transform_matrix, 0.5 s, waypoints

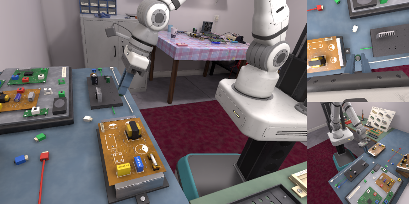R 596 151 102, 35 7 -94, 21 -98 0, 14. Camera 566 654 358, -12 -85 -51, -99 8 9
matrix: 0.914 0.212 0.346 0.596 0.199 -0.977 0.073 0.151 0.354 0.002 -0.935 0.102; gripper: 0.014

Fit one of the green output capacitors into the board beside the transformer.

matrix: 0.495 0.848 0.190 0.582 0.794 -0.530 0.297 0.190 0.353 0.004 -0.936 0.102; gripper: 0.000
